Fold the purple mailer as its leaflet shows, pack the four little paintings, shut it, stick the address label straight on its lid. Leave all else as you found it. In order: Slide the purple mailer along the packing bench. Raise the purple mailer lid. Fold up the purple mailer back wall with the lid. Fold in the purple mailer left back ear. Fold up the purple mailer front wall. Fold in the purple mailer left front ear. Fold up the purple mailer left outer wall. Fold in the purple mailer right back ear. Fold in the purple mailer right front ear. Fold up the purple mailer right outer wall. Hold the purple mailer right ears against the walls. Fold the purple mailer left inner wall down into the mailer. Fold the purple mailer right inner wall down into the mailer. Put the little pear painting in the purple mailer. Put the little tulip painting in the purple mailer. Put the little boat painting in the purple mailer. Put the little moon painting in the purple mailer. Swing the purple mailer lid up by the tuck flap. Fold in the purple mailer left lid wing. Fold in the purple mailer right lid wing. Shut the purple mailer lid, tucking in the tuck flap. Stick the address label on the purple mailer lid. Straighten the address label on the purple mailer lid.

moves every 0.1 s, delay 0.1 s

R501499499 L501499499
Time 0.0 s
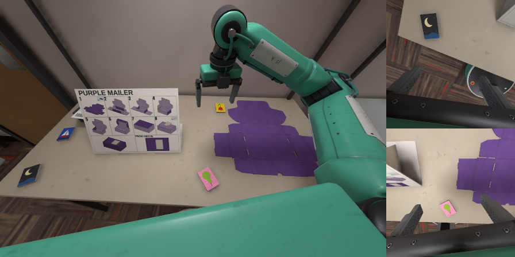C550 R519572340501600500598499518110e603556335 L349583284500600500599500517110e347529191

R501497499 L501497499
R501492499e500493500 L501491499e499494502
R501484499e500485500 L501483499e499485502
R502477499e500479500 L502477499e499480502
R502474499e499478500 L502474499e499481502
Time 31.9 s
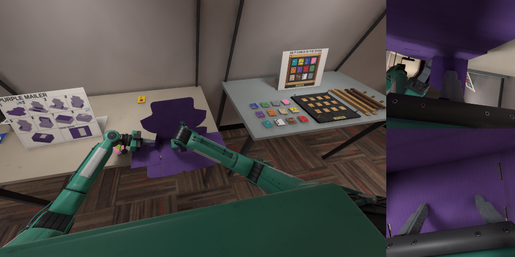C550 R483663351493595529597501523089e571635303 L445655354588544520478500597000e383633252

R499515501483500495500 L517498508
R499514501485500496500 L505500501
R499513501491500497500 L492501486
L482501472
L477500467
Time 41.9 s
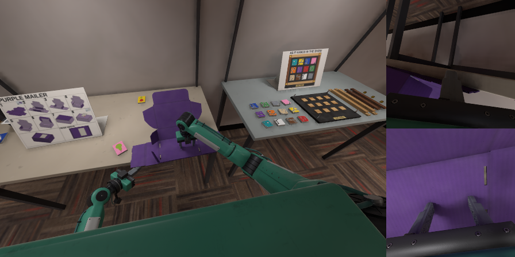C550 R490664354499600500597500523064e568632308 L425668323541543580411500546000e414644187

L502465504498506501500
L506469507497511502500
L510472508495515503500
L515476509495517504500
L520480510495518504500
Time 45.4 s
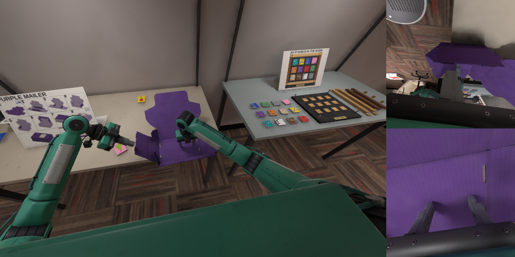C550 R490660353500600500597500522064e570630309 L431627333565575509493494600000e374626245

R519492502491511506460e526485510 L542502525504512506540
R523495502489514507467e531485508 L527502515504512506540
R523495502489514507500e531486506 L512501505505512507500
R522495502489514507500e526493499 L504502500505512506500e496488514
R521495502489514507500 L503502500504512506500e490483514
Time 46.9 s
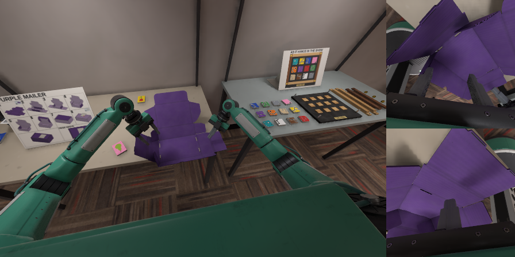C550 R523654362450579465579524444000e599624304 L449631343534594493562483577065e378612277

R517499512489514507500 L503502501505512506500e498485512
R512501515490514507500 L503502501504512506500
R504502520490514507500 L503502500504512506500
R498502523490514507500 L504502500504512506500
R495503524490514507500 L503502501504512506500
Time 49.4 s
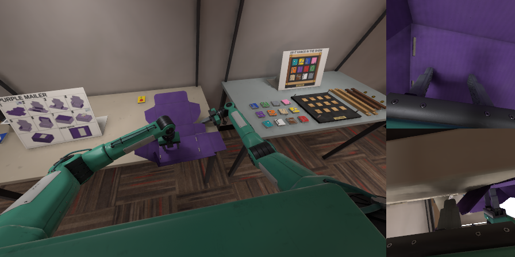C550 R509660396411541480522501402000e575622316 L467664349499600503598500522065e393610292

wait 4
R499499500
hold
hold
hold
R502497486
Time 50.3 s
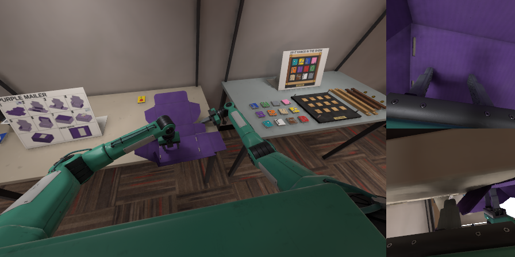C550 R509659396411541480522501403000e575622316 L467664349499600503598500522065e393610292

R504494471
R506493463e525523468
R504497461
R498499462500499500500
R493499465
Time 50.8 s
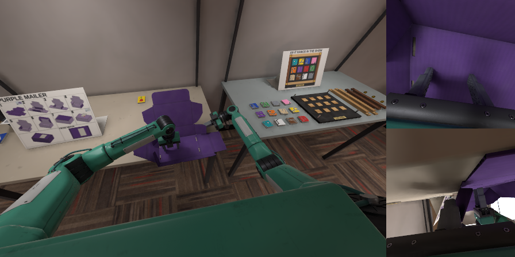C550 R511657382411541481522501402000e584631304 L467664349499600503598500521065e393610292

R487500467
R481500471
R474500482
R470499493
R479499498
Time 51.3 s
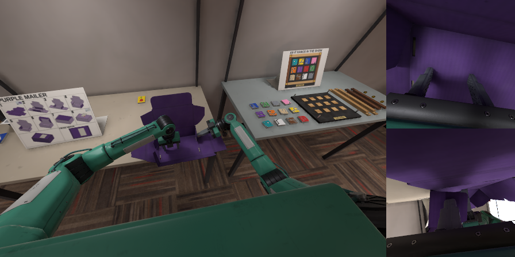C550 R503657367411541480522501403000e586638292 L467664349499600503598500521065e393610293

R494500498
R514500490
R528500482
R536500479
R538499482
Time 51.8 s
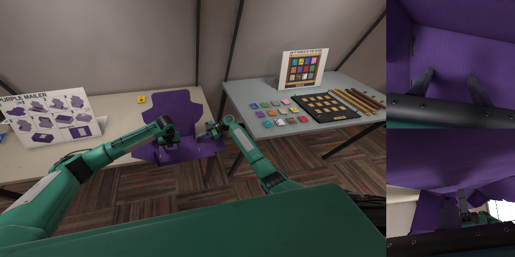C550 R504656363411541480522501403000e589640288 L467664349499600503598500521065e393610293

R540500486
R542500488
R541500486
R537500481
R528502471
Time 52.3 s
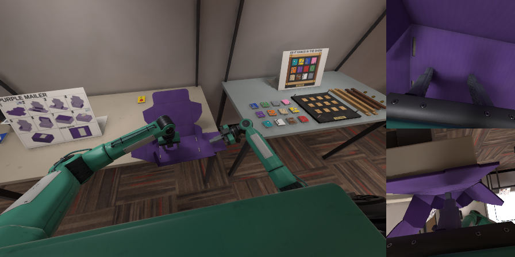C550 R526656355411541480522501403000e603638278 L467664349499600503598500521065e393610293

R519503462
R515504457
R512504457
R501506459
R486506462
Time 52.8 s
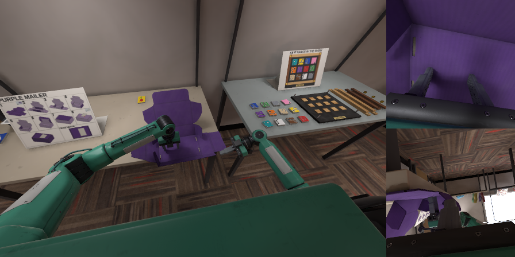C550 R537658336411541480522501402000e615637258 L467664350499600503598500521065e393610293

R470504474
R462501490
R470497510
R483493525
R491492532
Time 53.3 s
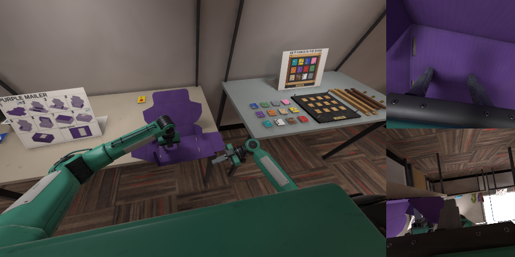C550 R524659326411541480522501403000e612640253 L467664350499600503598500521065e393610293

R491493532
R486496530
R481498528
R475499523
R471500516e476506518
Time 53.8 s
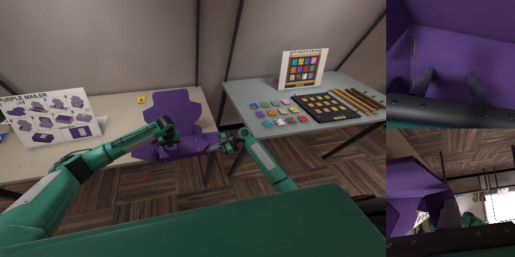C550 R517657342411541480523501403000e604641269 L467664350499600503598500521065e393610293

R470500504
R472499494
R482499493
R494499499
R508500514
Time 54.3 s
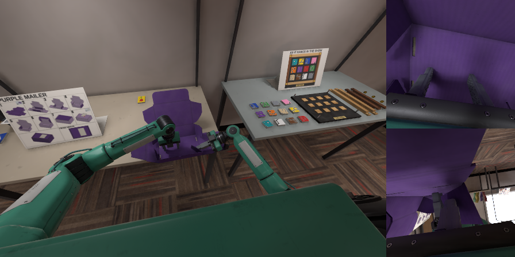C550 R503656344411541480523501403000e595644274 L467664350499600503598500521065e393610293

R518500528
R524500533
R526499528500501500500
R530499508500507500500
R531500490500512500500
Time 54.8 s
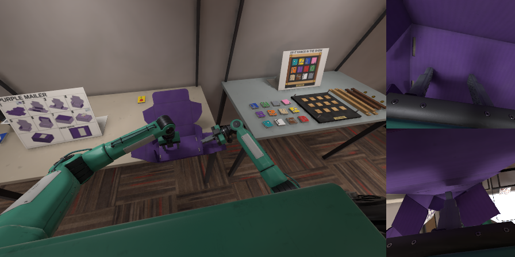C550 R512656356411541480522501403000e596640281 L467664349499600503598500521065e393610293

R520500487500510500500
R507500494
R500500500
hold
R502500498500501499500
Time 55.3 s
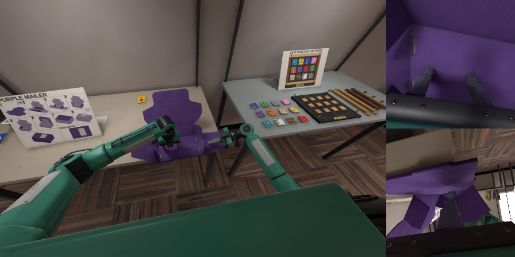C550 R521656354409541491510501400000e603641272 L467664350499600503598500521065e393610293

R514500490500507500500
R526500482500513500500
R528502479500516500500
R525504481500516500500
R522505482500516500500
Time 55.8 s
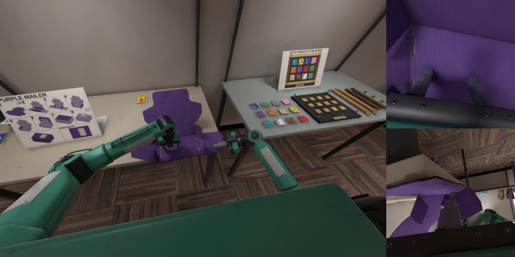C550 R530656348409541506494501400000e609641257 L467664350499600503598500521065e393610293

R521506482500516500500e501499450
R521506482500516501500
R521507484500517501500
R515513491500517500500
R509520498500516500500
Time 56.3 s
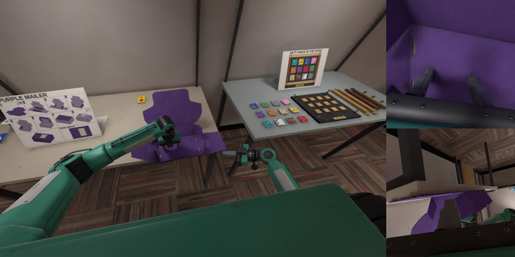C550 R543660338415541534463501407000e611640230 L467664350499600503598500521065e393610293

R505524502500516500500
R503523503500516500500
R495515509500510500500
R486508514
R482504518
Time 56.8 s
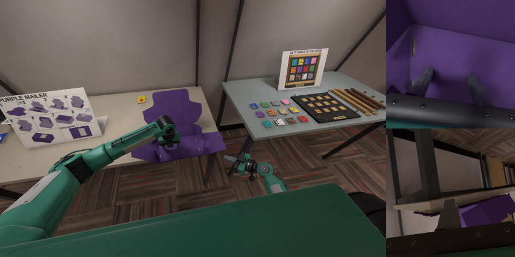C550 R545670340427541555440500420000e600642219 L467664350499600503598500521065e393610293

R483501517
R490486510
R497471503
R499465501500498498500
R497466503499494498500
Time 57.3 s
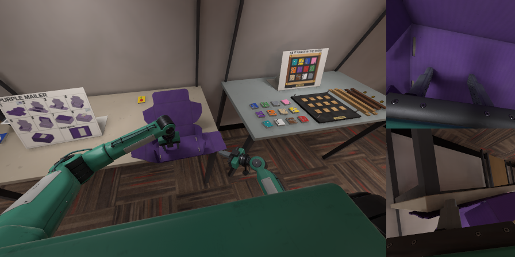C550 R538666346427541555440500420000e598645225 L467664350499600503598500521065e393610293

R492469504498489497500
R487472503497485495500
R482475502497483494500
R479479501497483494500
R475486500497483494500
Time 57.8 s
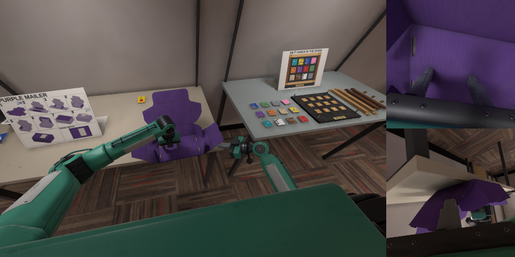C550 R533650347421549537458501409000e607643242 L467664350499600503598500522065e393610293

R472491500498483494500
R470498499499483494500
R471504499499483494500
R474508500499483494500
R476509501499483494500
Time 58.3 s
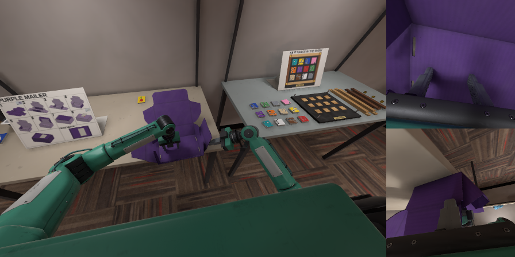C550 R519646347420559509489501401000e607641265 L467664350499600503598500522065e393610293

R478509501500483493500
R479508502501484493500
R476506502501487495500
R475506503500492497500
R482505503500497498500
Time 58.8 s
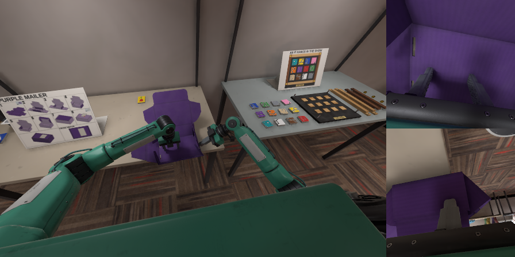C550 R507650347427567486520501402000e599638283 L467664350499600503598500522065e393610293

R493501503
R511494509
R528487517
R537482516
R539480511
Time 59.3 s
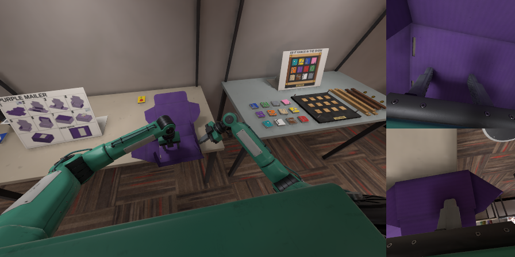C550 R509649351429569484523500403000e599636287 L467664350499600503598500522065e393610293

R537477508
R534474507
R528468506e513488507
R522465505500499500500
R511477502
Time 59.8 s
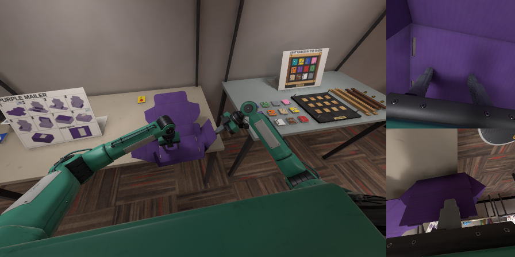C550 R527636356429569484522500402000e609629289 L467664350499600503598500522065e393610293

hold
hold
R500500500
R499498500500500499540
R493491502502500493540
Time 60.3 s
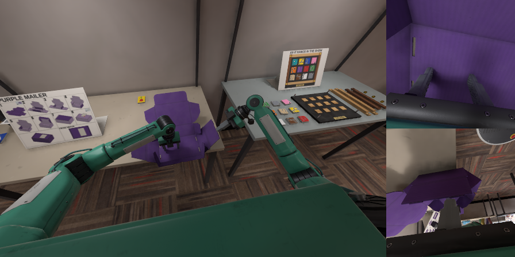C550 R531630357429569484523500403000e611627291 L467664350499600503598500522065e393610293

R486484505503500486540
R483481507504500482540e491479537
R481483509504500481540e495470541
R477493515503499482540e492464544
R472503522502499482525e478468544
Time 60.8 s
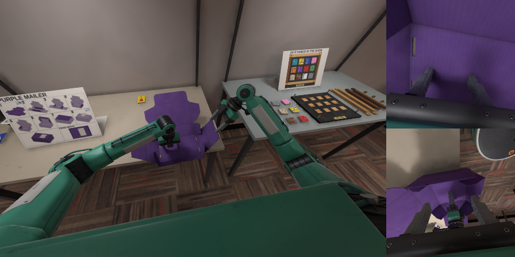C550 R524622360448584488523500403083e608618305 L467664350499600503598500522065e393610293

R470509525502498482500e469470542
R470510524502498483500e464474537
R477517519502499486500
R484527513502499491500
R492538506501499495500
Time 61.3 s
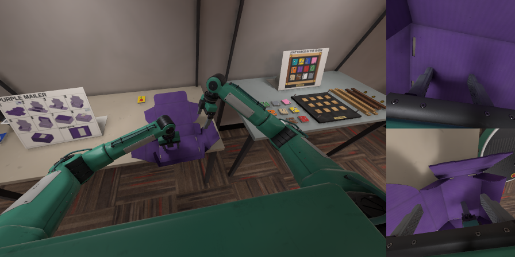C550 R509627371477597489526496404108e593604325 L467664349499600503597500522065e393610292

R498542501
R501528500
R500510500
hold
hold
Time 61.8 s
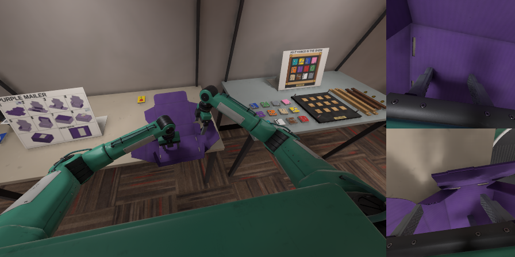C550 R507643373482598490527495404108e590608323 L467664349499600503598500522065e393610292

R500503497494501499500
R500506496488502498500
R499506497487501497500
R500504498490500498500e491491509
R500504491496497499500e502494503
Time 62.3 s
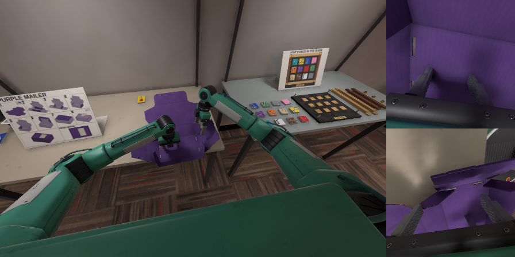C550 R507644372484596478525482405109e586608325 L467664349499600503598500522065e393610292

R501504483502494500500
R500504478503492501500
R501505477501492500500
R500506478499492499500
R500506479497492499500
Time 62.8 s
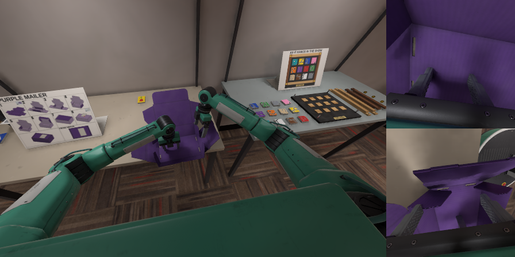C550 R507643366485597480533486407108e590607324 L467664350499600503598500522065e393610293

R501507480495494498500e504497501
R502508480494495497500e506491504
R503508482493497497500e503494503
R503509483493499497500e503496501
R502511489501499500500e511494499
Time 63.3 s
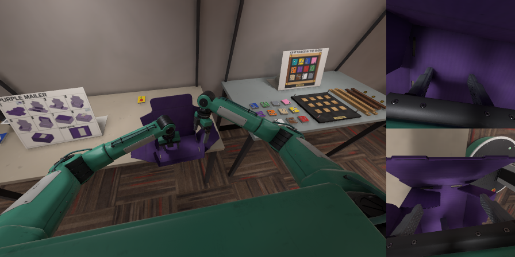C550 R508644356489596475542482411108e594605324 L467664350499600503598500522065e393610293

R501512496508500503500e516496495
R499511499505502502500
R495510502500504500488
R493511505499506500500
R493511506500507500477
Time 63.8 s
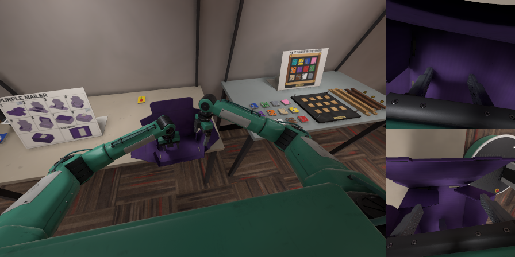C550 R508645355487597480540487409106e597603324 L467664350499600504598500522065e393610293

R494512505502508501500
R495511504503509501489
R496512504505509501500
R497511504508508501490
R499512505511505502500
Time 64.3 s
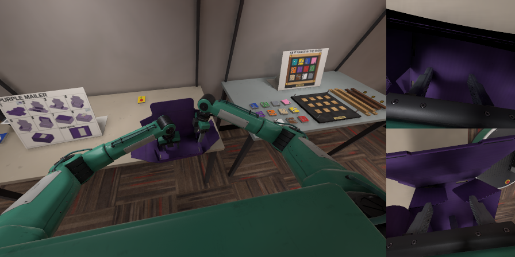C550 R505646358482597486527491404070e596605324 L467664350499600503598500522065e393610293

R500511504513502502492
R501513501512500502500
R502512498510500502491
R502514496509500502500
R502515494508499501489
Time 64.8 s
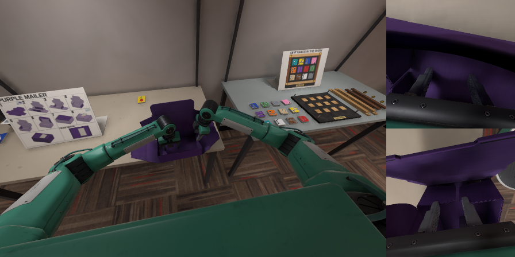C550 R504648361477597508522514403041e602607319 L467664350499600503598500522065e393610293

R502514495503499500500
R501513497497500498507
R501512498495500498500
R501511498496500498500
hold
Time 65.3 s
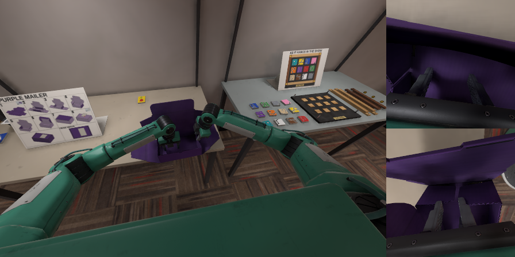C550 R504648360475596513522519404029e604608318 L467664350499600503598500522065e393610293

hold
hold
hold
hold
L495492495500501500460
L489474493500501500460
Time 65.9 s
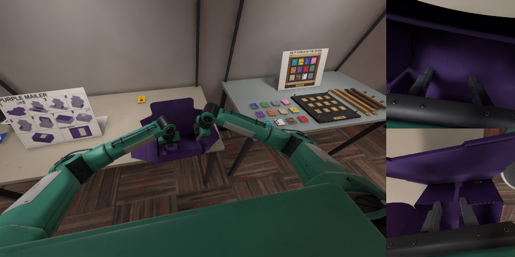C550 R504648360475596512522518404035e603608318 L467664350499600503598500522064e393610293

L485460494501500499460
L483458494500500499479
L483458494e483480501
L484458494e484479502
L485458493e485478503
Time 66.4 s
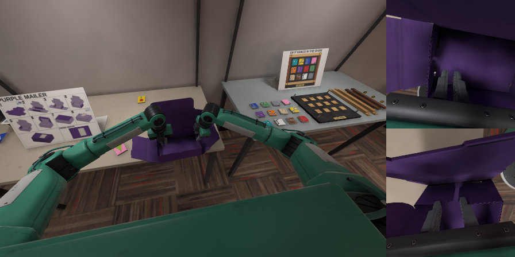C550 R504648360475596512522518404035e603608318 L459643346500600504598499522010e385603292

L485459493500500499500e481471502
L474467493503499493500e466475484
L462478491505498486500e453487460
L455484489506498483500e450497445
L455486490507499482500e457501440
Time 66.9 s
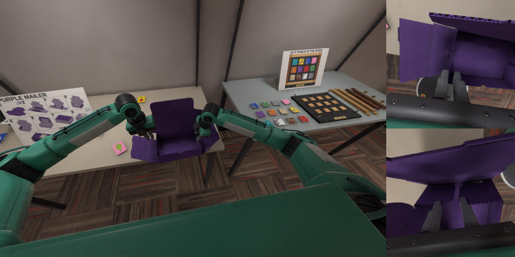C550 R504648360475596512522518404035e603608318 L444626341513599509596485523010e368591284

L454496492506499483500
L452506493505499485500
L451511493506498486500
L452512493506498486500
L451512493506499486500
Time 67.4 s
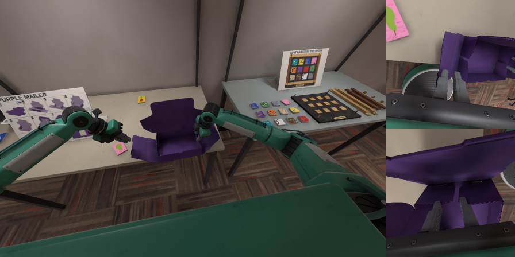C550 R504648360475596512522518404035e604607318 L419626337541589522587455521010e349589250

L454514495505499486540
L471525502505498487540
L489538509504499489540
L498545513504499490540
L499542512504499492530
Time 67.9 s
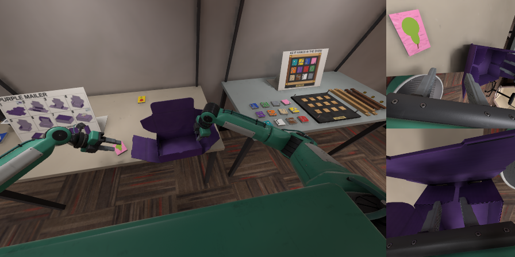C550 R504648360475596512522518404035e604608318 L402640337560574530573434517064e345587232

L500526507502499495500
hold
hold
hold
L501500500
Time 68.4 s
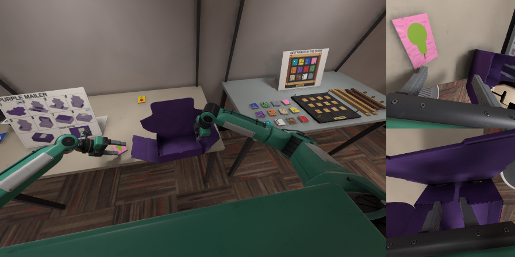C550 R504648360475596512521518404035e604608318 L402649340564569533569429516084e347595233

hold
L502499500
hold
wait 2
L523506505500500500495e504506510
L543510509500500500487
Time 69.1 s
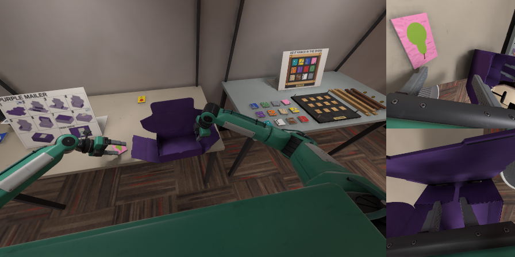C550 R504648360475596512521518404035e604608318 L403649340564570533569429516084e348595233

L543498508
L531480506500500501513
L526475505
L528478506500500500500
L530483507
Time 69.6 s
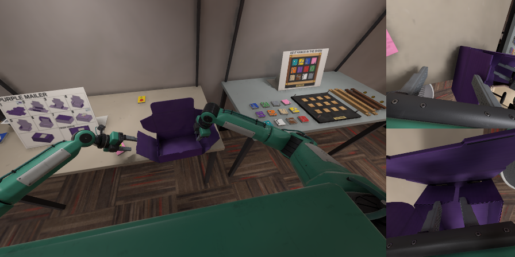C550 R504648360475596512521518404035e604608318 L422644344564570533569430516084e350598241

L532486507
L534489507
L533492507501500500500
L528496506503497501500
L523499505505495501500
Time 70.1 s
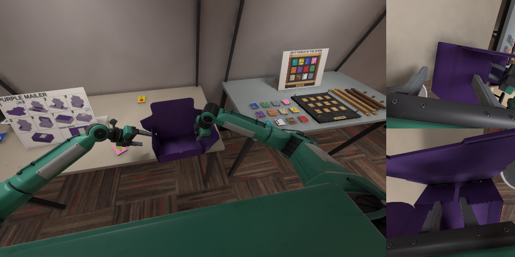C550 R504648360475596512521518404035e604608318 L438638348563569534569429516084e355602250

L521502504506494501500
L521505504506493501500
L521508504506493501500
L519509504507494501500
L516512503507494501500
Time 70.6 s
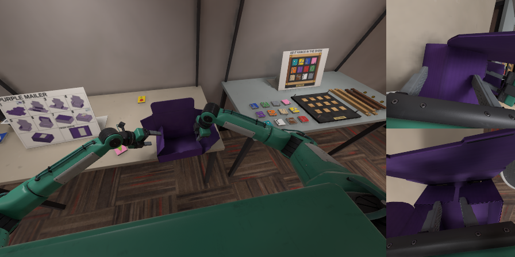C550 R504648360475596512522518404035e604608318 L449641351557566549568429517084e359608252

L514514503506494501504
L510516502505495504500
L506516501502496509500
L503515500499498512500
L502513500498500513494
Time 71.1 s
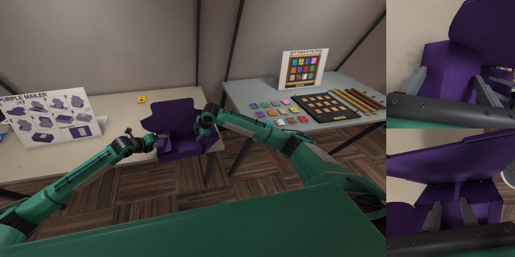C550 R504648360475596512522518404035e604608318 L454648352546566559573434517088e366617251

L501512501497500514500e508500517
L500510500496500514492
L500508500497500514500
L499509499497500515491
L498508499496500516500
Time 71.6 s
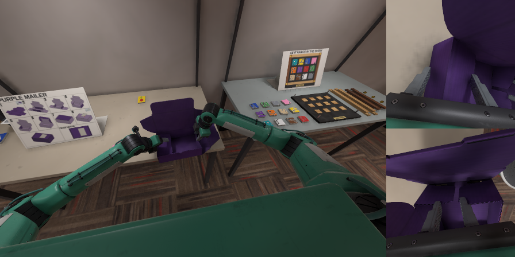C550 R504648360475596512522518404035e603608318 L454653352528578555587455520066e370618258

L497508499496500516490
L496507499496500515500
L495507499496500514489
L495506499497500513500
L494505499497500512489
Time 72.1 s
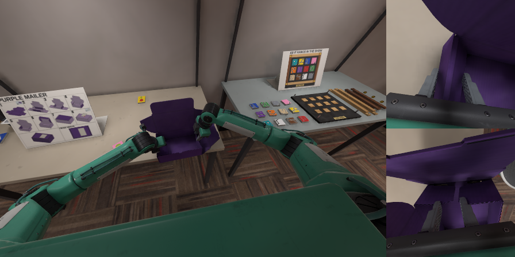C550 R504648360475596512522518404035e603608318 L452657351505587549596481523045e375618267

L494504499498500510500
L495503499498500508488
L495503499498500507500
L493503499498500507500
L493503499499500505490
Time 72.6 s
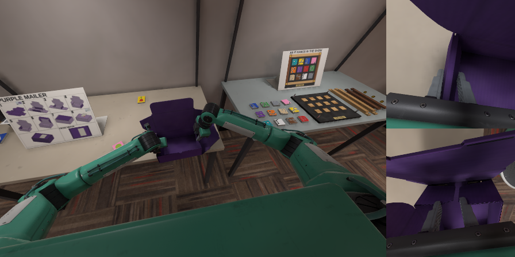C550 R504648360475596512522518404034e603608318 L450658351493588547597496522025e378618272

L493504499499499503490
L493505499499499502490
L494509499499500502490
L495513499499500502490
L495515499499499503490
